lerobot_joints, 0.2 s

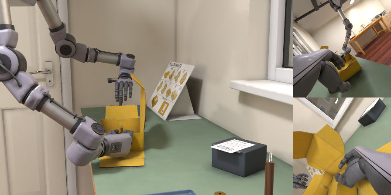R joints -1 7 55 116 -59 -35, 375 -79 867, 5 100 -3, 99 -6 -12, 7, tips 19 30 123, 22 61 124, 5 43 73, -11 40 65, -27 38 58. L joints 12 26 65 90 -102 -107, 374 280 919, -6 -51 -86, 10 85 -52, 46, tips 15 -16 124, 23 -77 126, 5 -77 125, -14 -78 121, -35 -78 109. Torso joints 725. Base. Camera 366 -1242 1180, 8 98 -16, 100 -9 -1
{"right_j1.pos": -1.4, "right_j2.pos": 7.0, "right_j3.pos": 54.9, "right_j4.pos": 116.4, "right_j5.pos": -58.9, "right_j6.pos": -35.2, "right_grip.pos": 7, "right_thumb_x.pos": 19.0, "right_thumb_y.pos": 30.0, "right_thumb_z.pos": 123.3, "right_index_x.pos": 21.7, "right_index_y.pos": 60.6, "right_index_z.pos": 123.8, "right_middle_x.pos": 5.0, "right_middle_y.pos": 43.3, "right_middle_z.pos": 72.6, "right_ring_x.pos": -11.3, "right_ring_y.pos": 40.2, "right_ring_z.pos": 64.5, "right_little_x.pos": -27.1, "right_little_y.pos": 37.7, "right_little_z.pos": 58.1, "left_j1.pos": 12.1, "left_j2.pos": 25.9, "left_j3.pos": 64.8, "left_j4.pos": 90.5, "left_j5.pos": -101.8, "left_j6.pos": -106.6, "left_grip.pos": 48, "left_thumb_x.pos": 15.0, "left_thumb_y.pos": -15.9, "left_thumb_z.pos": 124.0, "left_index_x.pos": 23.2, "left_index_y.pos": -77.2, "left_index_z.pos": 125.7, "left_middle_x.pos": 5.0, "left_middle_y.pos": -77.3, "left_middle_z.pos": 125.3, "left_ring_x.pos": -13.5, "left_ring_y.pos": -77.8, "left_ring_z.pos": 121.4, "left_little_x.pos": -34.6, "left_little_y.pos": -78.1, "left_little_z.pos": 109.1, "t1.pos": 725.2, "forward.pos": 0.0, "left.pos": 0.0, "turn_left.pos": 0.0}

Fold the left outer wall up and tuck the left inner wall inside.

{"right_j1.pos": -1.0, "right_j2.pos": 6.9, "right_j3.pos": 53.6, "right_j4.pos": 116.3, "right_j5.pos": -59.3, "right_j6.pos": -35.3, "right_grip.pos": 15, "right_thumb_x.pos": 15.0, "right_thumb_y.pos": 25.3, "right_thumb_z.pos": 124.0, "right_index_x.pos": 22.6, "right_index_y.pos": 67.6, "right_index_z.pos": 125.4, "right_middle_x.pos": 5.0, "right_middle_y.pos": 43.3, "right_middle_z.pos": 72.7, "right_ring_x.pos": -11.4, "right_ring_y.pos": 40.2, "right_ring_z.pos": 64.0, "right_little_x.pos": -27.1, "right_little_y.pos": 37.7, "right_little_z.pos": 58.2, "left_j1.pos": 9.1, "left_j2.pos": 28.7, "left_j3.pos": 64.9, "left_j4.pos": 92.7, "left_j5.pos": -95.8, "left_j6.pos": -107.1, "left_grip.pos": 48, "left_thumb_x.pos": 15.1, "left_thumb_y.pos": -15.2, "left_thumb_z.pos": 123.9, "left_index_x.pos": 23.4, "left_index_y.pos": -77.4, "left_index_z.pos": 125.7, "left_middle_x.pos": 5.0, "left_middle_y.pos": -77.5, "left_middle_z.pos": 125.3, "left_ring_x.pos": -13.6, "left_ring_y.pos": -78.0, "left_ring_z.pos": 121.5, "left_little_x.pos": -34.9, "left_little_y.pos": -78.1, "left_little_z.pos": 108.9, "t1.pos": 724.7, "forward.pos": 0.1, "left.pos": 0.0, "turn_left.pos": 0.0}
